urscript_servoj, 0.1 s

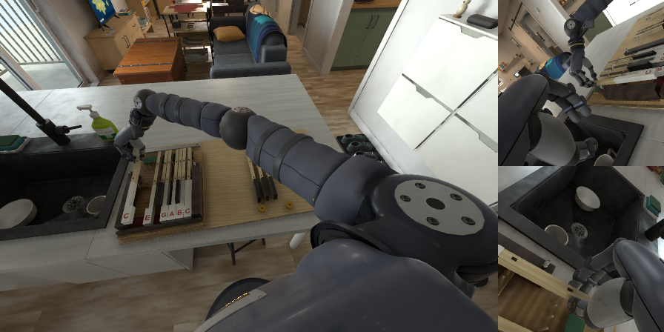R joints 76 0 -76 32 100 -58 -44, 683 53 1002, -5 6 -100, 40 92 3, 6, tips 15 35 124, 23 56 126, 6 56 125, -11 43 56, -22 42 51. L joints 56 75 -53 79 141 -72 -77, 520 381 1132, 16 -41 -90, -32 84 -44, 27, tips 15 -26 124, 24 -68 125, 6 -68 125, -10 -40 66, -21 -39 60. Torso joints 794. Base. Camera 113 -41 1498, 51 -34 -79, -55 -83 0
servoj([1.3352, -0.0046, -1.3285, 0.5573, 1.7504, -1.0052, -0.7625]) # right
rq_move(240) # right
set_thumb([0.015, 0.035, 0.124]) # right
set_index([0.023, 0.056, 0.126]) # right
set_middle([0.006, 0.056, 0.125]) # right
set_ring([-0.011, 0.043, 0.056]) # right
set_little([-0.022, 0.042, 0.051]) # right
servoj([0.9860, 1.3123, -0.9219, 1.3836, 2.4664, -1.2542, -1.3408]) # left
rq_move(183) # left
set_thumb([0.015, -0.026, 0.124]) # left
set_index([0.024, -0.068, 0.125]) # left
set_middle([0.006, -0.068, 0.125]) # left
set_ring([-0.010, -0.040, 0.066]) # left
set_little([-0.021, -0.039, 0.060]) # left
set_torso([0.794])
set_base([0.000, 0.000, 0.0000])

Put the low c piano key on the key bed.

servoj([1.3307, 0.0082, -1.3300, 0.5786, 1.7467, -0.9940, -0.7419]) # right
rq_move(255) # right
set_thumb([0.017, 0.057, 0.115]) # right
set_index([0.021, 0.044, 0.121]) # right
set_middle([0.005, 0.048, 0.120]) # right
set_ring([-0.011, 0.043, 0.055]) # right
set_little([-0.022, 0.042, 0.050]) # right
servoj([0.9860, 1.3128, -0.9219, 1.3849, 2.4662, -1.2535, -1.3402]) # left
set_thumb([0.015, -0.026, 0.125]) # left
set_base([0.000, 0.000, 0.0001])
